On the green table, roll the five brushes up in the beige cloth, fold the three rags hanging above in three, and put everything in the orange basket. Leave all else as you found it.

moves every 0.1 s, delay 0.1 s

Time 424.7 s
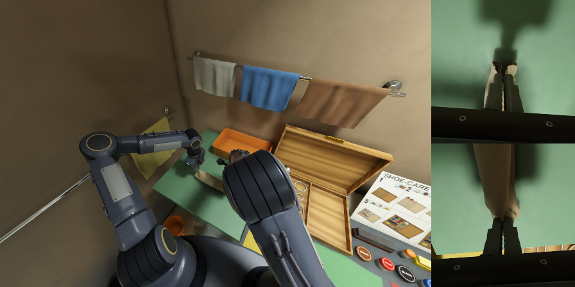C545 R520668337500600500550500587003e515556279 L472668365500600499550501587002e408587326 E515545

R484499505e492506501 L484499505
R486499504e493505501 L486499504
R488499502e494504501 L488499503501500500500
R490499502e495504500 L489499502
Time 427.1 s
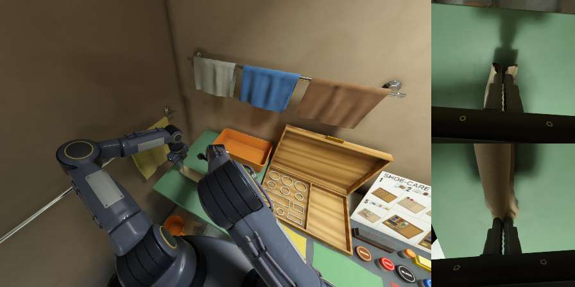C545 R498668344500600500550500587003e505564280 L449669372500600500550500587002e399586318 E515545

R477500507e488513502 L476500507
R478500507e490513503 L478500506
R481500506 L481500506
R485500504 L485500505
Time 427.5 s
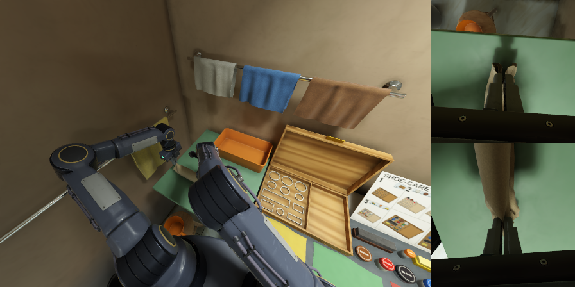C545 R488668348500600500550500587003e501569281 L439669376500600500550500587002e396588315 E515545

R489501503 L489501503
R492501503 L492502502
R496502502 L495502501
R497503501500500501500 L497503501
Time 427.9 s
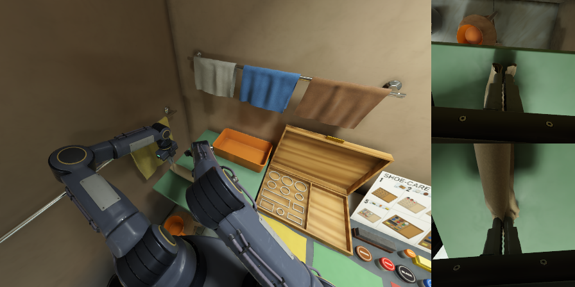C545 R483669349500600500550500587003e499572282 L435670378500600500550500587002e395589314 E515545

R500505501498500502500 L500504501498500502500
R502505502496500503500 L502505502496500503500
R504506504495500503500 L504505505495500503500
R505506506495500503500 L504506506495500503500
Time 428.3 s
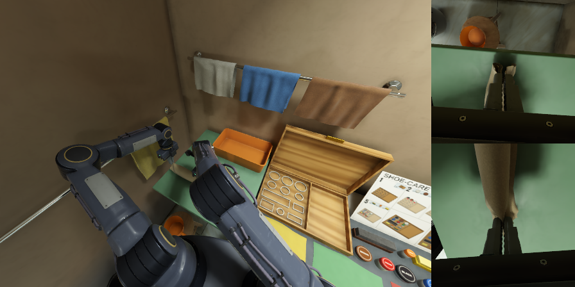C545 R483671351497600496550505587003e500574285 L434672379497600496550505587002e396591316 E515545

R505507507494500504500 L506506507494500504500
R506507508493500504500 L507506508493500504500
R507506510493500504500 L508506510493500504500
R508506510493500505500 L507506511493500505500
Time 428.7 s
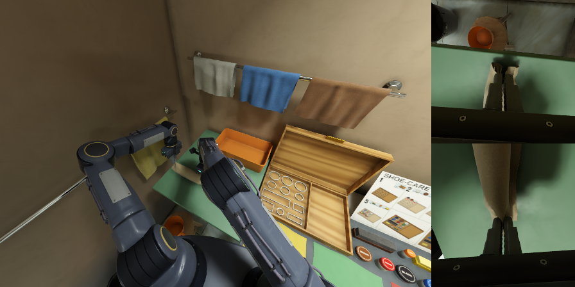C545 R485675354492599487549515586003e504578293 L437675382492599486549516586002e402595324 E515545

R508506510493500505500 L507506511493500505500
R508506510493500505500 L508506510493500505500
R506506510493500504500 L506506509494500504500
R506506509494500503500 L506505509494500504500
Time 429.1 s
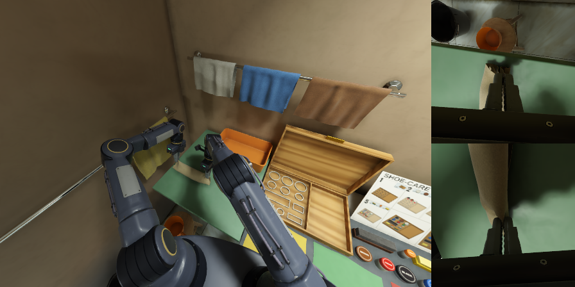C545 R488678359485596477548528583003e511585303 L440678387486596476548528583002e412600333 E515545

R506505508494500503500 L505505508494500503500
R506505507494500504500 L506505508495500503500
R506505507495500504500 L506505507495500504500
R505505507495500504500 L506505507495500504500
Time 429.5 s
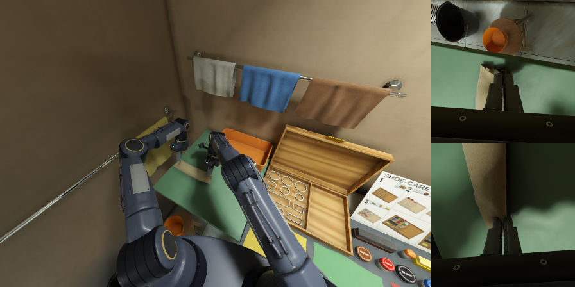C545 R490680363481593468546537581003e516594310 L442681391482593468546537581002e421606339 E515545

R505505507495500503500 L505505507495500503500
R505505505495500503500 L504504505495500503500
R503502502497500502500 L503502502
L502499500499500501500
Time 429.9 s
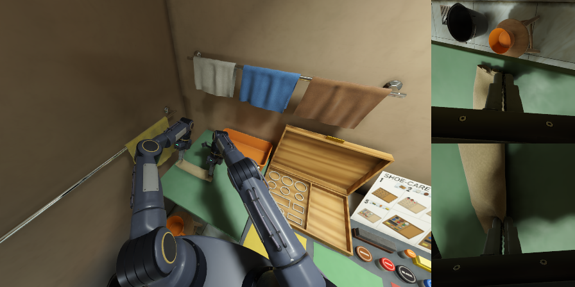C545 R492683366477589461544545578003e522605315 L443683394478589461544545577002e431612344 E515545

R500499498
R501499498500500500500
hold
hold
hold
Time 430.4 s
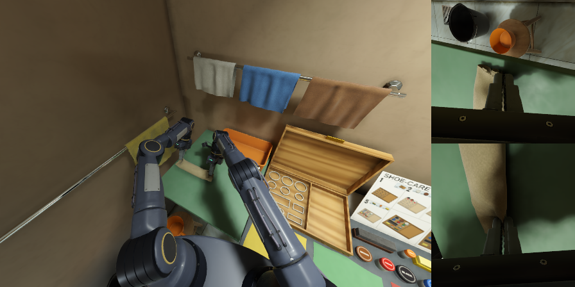C545 R492683366477589461544545577003e523606316 L443683394477589460544546577002e433613345 E515545

hold
L501499498
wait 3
R501500499501500500510 L501499498501500499510
R501500499502500499500 L501499499
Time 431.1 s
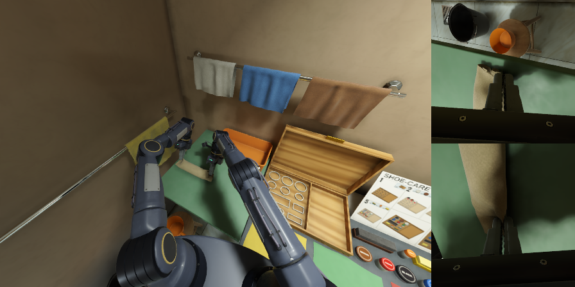C545 R492683366477589461544545578003e523606316 L444683394477589460544546577002e433613345 E515545

R501499499 L500498499502500499500
R501498499 L501498499
R501498499501500500500
R501497499502500499500 L502498500502500499500
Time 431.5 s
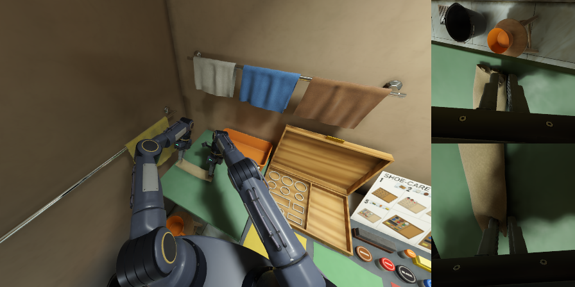C545 R492683367478590463544544578013e522606315 L444683394478590462545543578012e431611344 E515545

R502493501506500496500 L503493502506500496500e487496495
R504488503511500494503 L504487504511500494503
R505480505514500492500 L504480505513500493500
R506475504514500492500e481468480 L505475505514500492505
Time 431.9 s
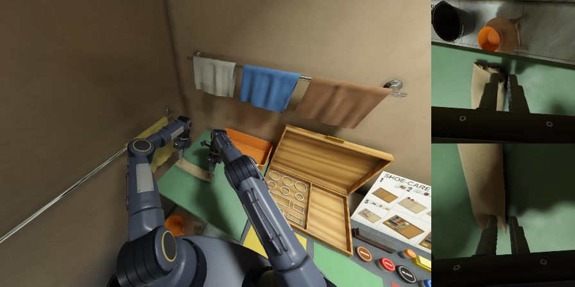C545 R493679368483595473547532582016e519598312 L445680396484595472547532582012e426609342 E515545

R505475502513500493500 L504475503513500492500
R505477499512500493504 L504476500512500493506
R507477496512500493500 L505476497512500493500
R508475492512500493500 L505475493512500493500
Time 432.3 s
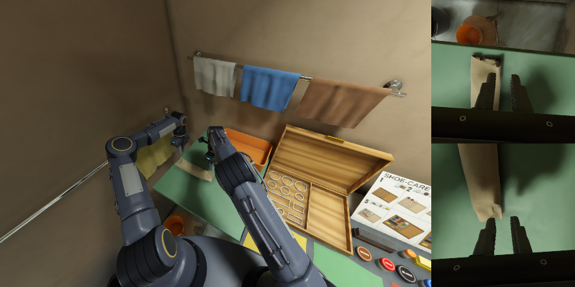C545 R495669369494599491549511586020e512584303 L446670398494599490550511586019e416599335 E515545

R509474489512500493500 L505475489512500493500
R509476487511500493500 L505476488511500494500e478484477
R506485491507500496500 L503484492506500496500
R502494496502500499503 L502494497502500498503
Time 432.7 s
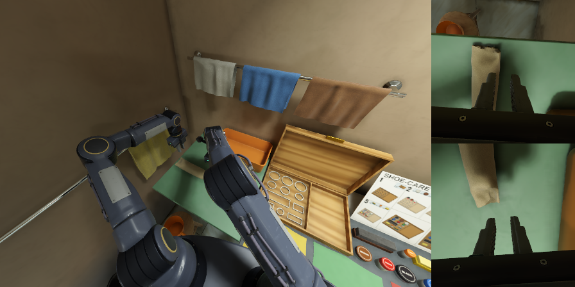C545 R498659365503600507549492587020e507571290 L448660394503600507550493586019e406590325 E515545

hold
R501500500
hold
hold
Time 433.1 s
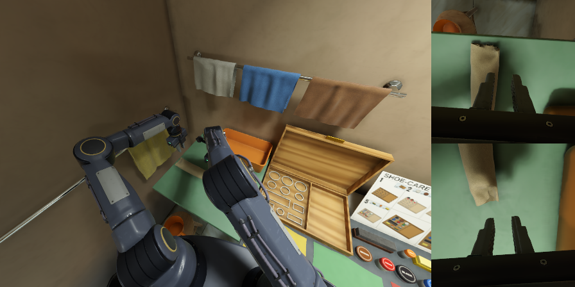C545 R498659365503600508549492587023e506570288 L448660394504600507550492586022e404590324 E515545

hold
R515492500506497498500 L515492500505502497500
R529485501512494496504e501481481 L529484502510504493505
R535481501515492495500 L535480502512505491500
R534482502515492495503 L534480503512505490500
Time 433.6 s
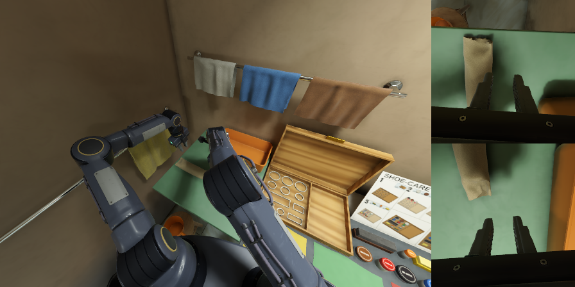C545 R504656365505599516545483588027e507566284 L454657394509599514551484584027e404588322 E515545

R533483504515492495500 L534481504513505490500
R532483504515492495500 L533482504512504491505e495502497
R531482504515492495500 L533482504512505490500
R530483504515493496505 L531482504512505490500
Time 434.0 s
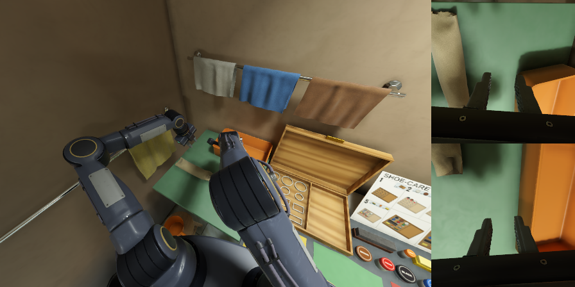C545 R518649368509592538533461586030e511557277 L468649396524592530553462575032e402587321 E515545

R529484505515493496500 L530482504512505491500
R529483505515492495503 L530482504513505491505
R527483506514492495500 L529483505512505490500
R524484506514493495500 L527484505511504491500
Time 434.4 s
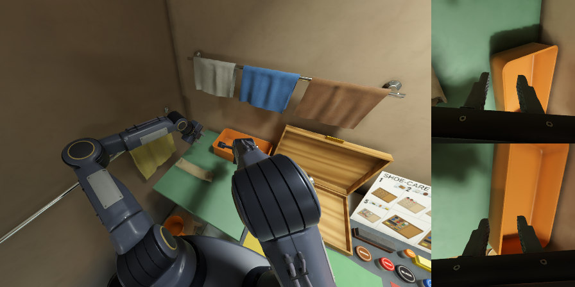C545 R530643370509581558520442579038e519549272 L481642399539582543552442563037e401588320 E515545

R515491503509496497500 L517490502507503495500e503493499
L506495499503501498500e508479495
R501498499 Le511472492
L500499499e513473493
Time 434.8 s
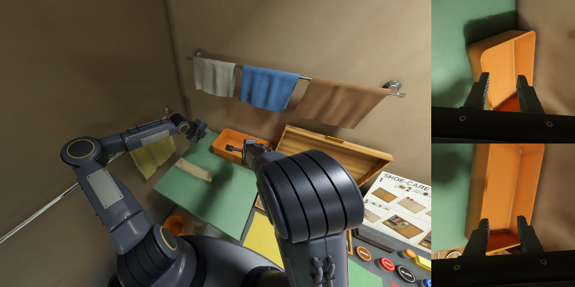C545 R536639372508572569512431571038e526546271 L488638400547573549549432554037e402584319 E515545

R501499499500500500503 L501499499500500500503e514476495
R508495501504498499500 L508494501504502497500e509485497
R517489504510495497500 L518488504509503494500e504497501
R523486506515495497500 L524485506512503491500e503502504
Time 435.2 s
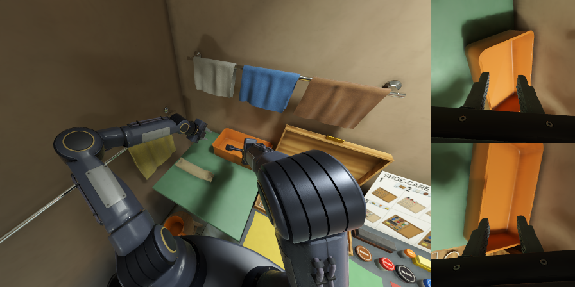C545 R537637372508571570511429570038e527546271 L489637401549571551548430552037e407574317 E515545

R525484508517497498500 L526483507513502489500
R524483508517499498500 L524483508512500488500
R524482508518500498500e522500509 L525484508512500487500
R524483508518501499500e521502512 L525484508512500487500
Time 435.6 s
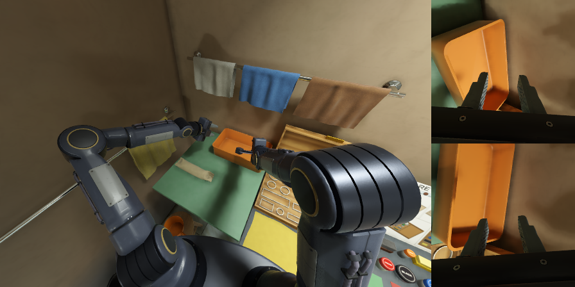C545 R547631376507553585505415553041e538543273 L499631404560553560538415538040e410573318 E515545

R524484508517500499500 L523482508512500488500
R523484508517500498500 L520480509513500488500
R521484508518500498500 L517484510513500487500
R518485509519500499500 L517485509513500487500
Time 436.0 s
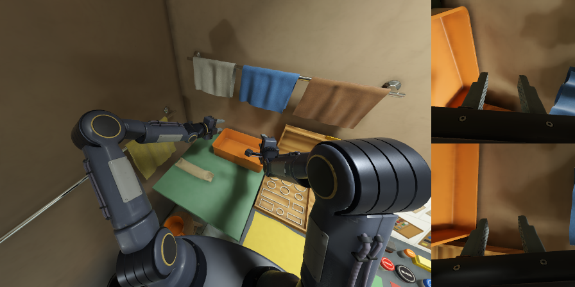C545 R556625380508529595503404529041e546544278 L508624408568530567521405522040e426562320 E515545

R517485509519500499500 L517485508513499487500
R514486508518500499500 L517486506513499488500
R510487507518500498500 L515488505513500488500
R508489507517503497500 L514489504513499488500
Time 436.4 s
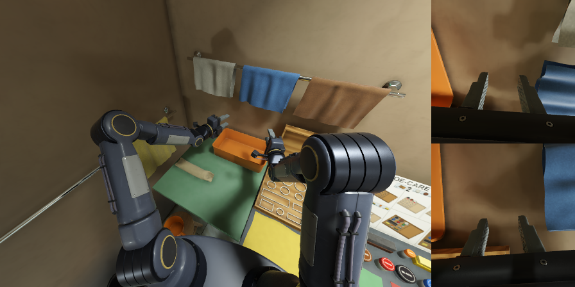C545 R564619384508503600501400503041e548550286 L516618412570504571503400503040e431567326 E515545

R507490507515507497500 L512490504512496490500
R507490506514509496500 L511490503511495491500
R506490505513510496500 L510490502511494491500
R506492504513510496500 L510492502511494491500
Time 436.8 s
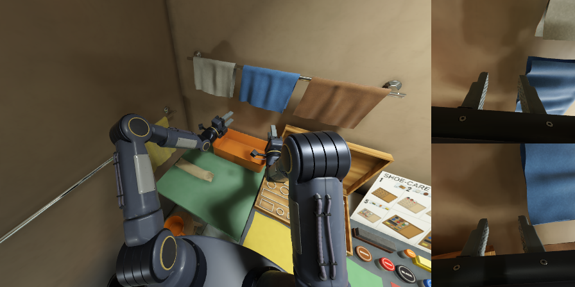C545 R567615387515480597496402481041e544557295 L521614414566481572488402485040e436575333 E515545

R505492504514510496500 L510492502511494492500e513524516
R505493504514510496500 L509492502511494492500
R505493503513509496500 L508493501511494492500
R505493501513509496500 L507493500511495492500
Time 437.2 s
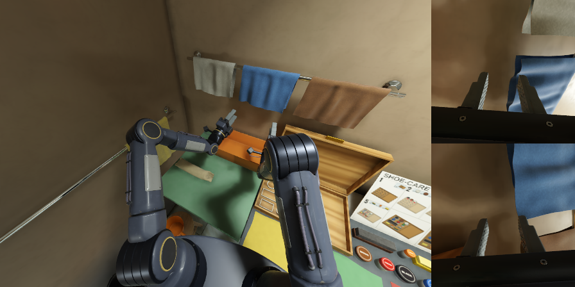C545 R569611390527461588486408463041e539566302 L525610416556462573478408468040e441583339 E515545

R504493501513510496500 L507493500512495491500
R503494501514510496500 L506494499512494491500
R502495500514510496500 L505496498511494491500
R502497498510508497500 L503496498508496494500
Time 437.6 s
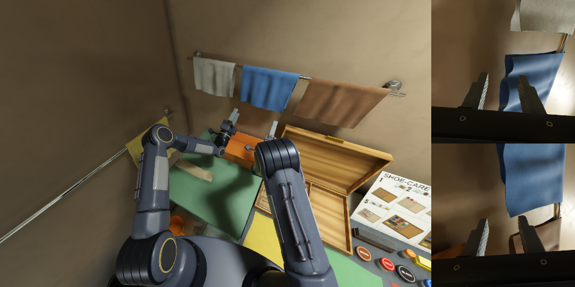C545 R571609391536441572473419448041e536578310 L528608416543441569470419450040e450596345 E515545

L501498498504498497500
hold
hold
R501498501 L501497500
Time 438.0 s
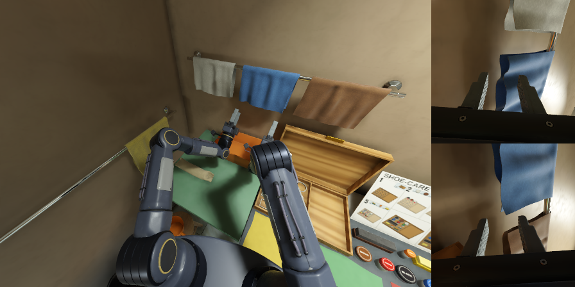C545 R571608391539436566469423444041e535580311 L528608416538436567468423445040e452598346 E515545

R505492509 L504491506
R509486517 L507483512
R510482518 L508481513
R508482514500500500497 L506481510
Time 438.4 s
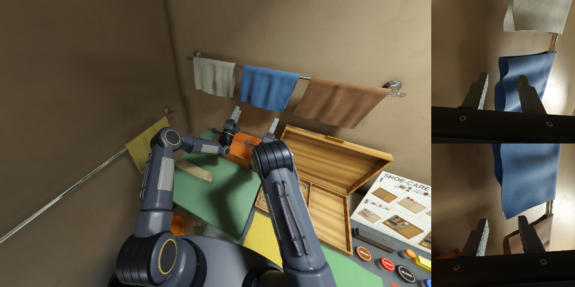C545 R572605395539436566469423444041e537579311 L530604419538436567468423445040e453597345 E515545

R506482509 L504482507
R504483505500500500495 L503483504
R502485502 L502485501
R500489499 L501488499500500500497
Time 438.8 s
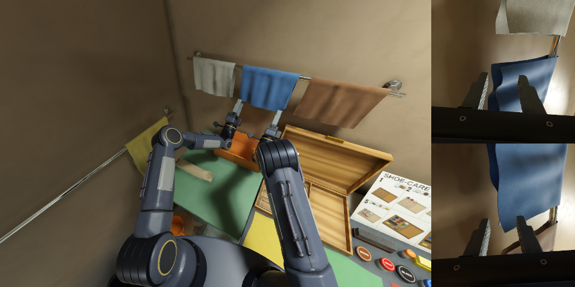C545 R575598400539436566469423444036e539577310 L532597423538436567468423445040e454594344 E515545

R500491498 L500491499
R500493498 L500494499
L500496499
hold
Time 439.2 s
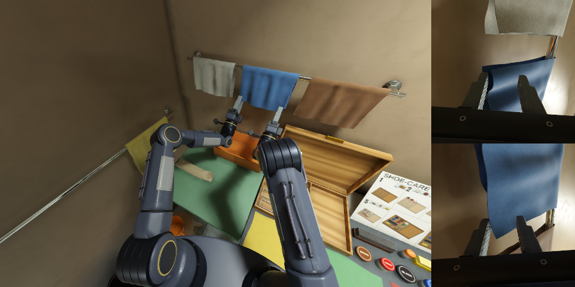C545 R575595400539436566469423444036e539575309 L532593423538436567468423445037e454591344 E515545

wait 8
R500499499500500500493 L500499498500500500493
R500500499 L500500498
hold
R500500498 L500501498
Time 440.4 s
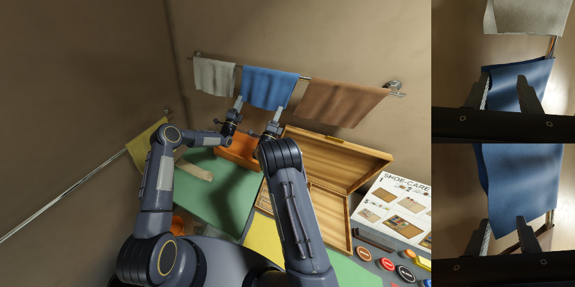C545 R575594400539436566469423444036e539575309 L532593423538436567468423445037e454591344 E515545

R500499498500500500493 L500500498
L500499498500500500493
R500499498500500500493
L500499499500500500493
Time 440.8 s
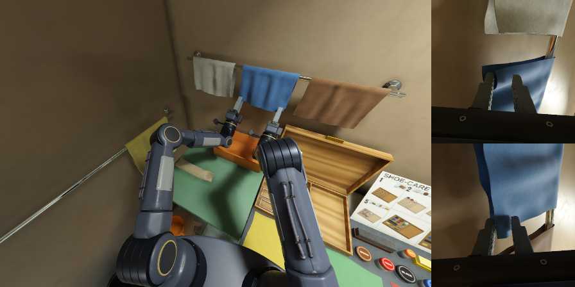C545 R575595400539436566469423444022e539575309 L532593423538436567468423445023e454591344 E515545

R501499499501500500494
R501499499 L501499499500500500493
R500499499500500500496 L501499498
R500499498 L500499498500500500497
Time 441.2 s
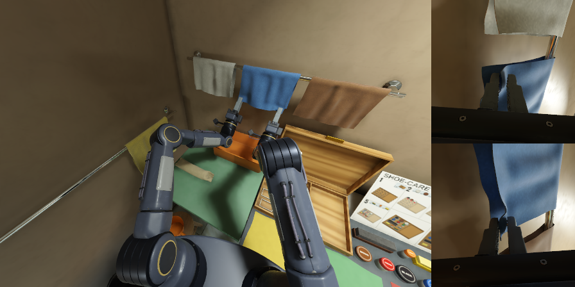C545 R575595400539436566469423444011e539575309 L532593423538436567468423445009e454591344 E515545

hold
L500499499501500500497
R500499499500500500497
R500499499500500500497
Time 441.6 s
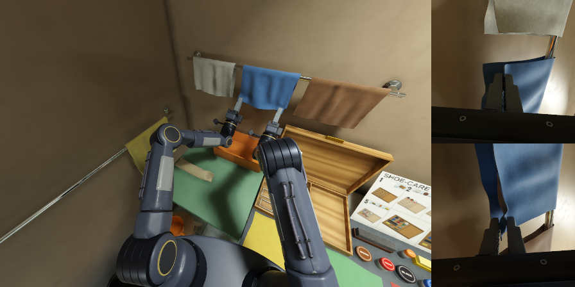C545 R575595400539436566469423444010e539575309 L532593423538436567468423445002e454591344 E515545

R500499498500500500497 L500499498500500500504
R500499498501500500497
R500499499501500500497
hold
R501500499500500500497
